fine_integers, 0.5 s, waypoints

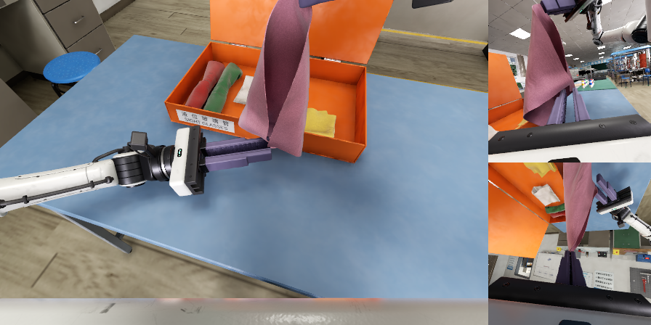R 435 -75 366, 66 61 -44, -68 73 0, 2. L 402 -37 133, 6 -99 16, -100 -6 0, 16. Base. Head 0 55. Camera 142 0 460, 57 0 -82, 0 -100 0
43507,-7484,36564,-7535,19156,4737,182,40204,-3695,13305,11299,-10679,13275,1613,0,0,0,-8,9590

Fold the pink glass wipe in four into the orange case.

43521,-7486,36537,-7547,19150,4743,0,40068,-4543,13196,11270,-10712,13286,1613,-2,-6,-2,-2,9589
